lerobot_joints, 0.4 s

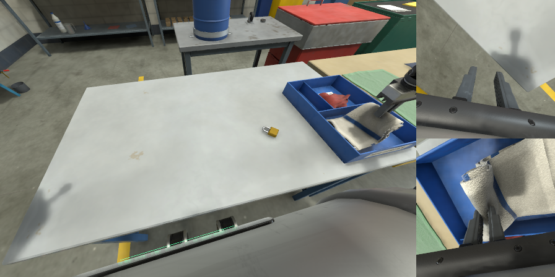R joints 120 89 -129 62 -98 77 -18, 317 -715 103, -1 -22 -97, 12 97 -22, 10. L joints 62 96 -62 120 79 -83 -37, 351 454 149, 18 17 -97, -86 -45 -24, 31. Torso joints 409. Base. Head -14 54. Camera 111 -18 453, 57 -14 -81, -24 -97 0
{"right_j1.pos": 120.0, "right_j2.pos": 89.2, "right_j3.pos": -128.5, "right_j4.pos": 62.2, "right_j5.pos": -97.6, "right_j6.pos": 77.2, "right_j7.pos": -18.5, "right_grip.pos": 10, "left_j1.pos": 62.2, "left_j2.pos": 96.0, "left_j3.pos": -62.4, "left_j4.pos": 119.6, "left_j5.pos": 79.3, "left_j6.pos": -83.1, "left_j7.pos": -36.8, "left_grip.pos": 28, "t1.pos": 409.2, "forward.pos": 0.0, "left.pos": 0.0, "turn_left.pos": 0.0, "pan.pos": -14.1, "tilt.pos": 54.0}

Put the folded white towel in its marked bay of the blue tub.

{"right_j1.pos": 102.4, "right_j2.pos": 83.1, "right_j3.pos": -126.2, "right_j4.pos": 50.1, "right_j5.pos": -85.2, "right_j6.pos": 65.3, "right_j7.pos": -24.8, "right_grip.pos": 5, "left_j1.pos": 59.3, "left_j2.pos": 96.2, "left_j3.pos": -59.3, "left_j4.pos": 119.6, "left_j5.pos": 79.7, "left_j6.pos": -83.2, "left_j7.pos": -36.9, "left_grip.pos": 28, "t1.pos": 407.0, "forward.pos": 0.0, "left.pos": 0.0, "turn_left.pos": 0.0, "pan.pos": -14.1, "tilt.pos": 54.0}
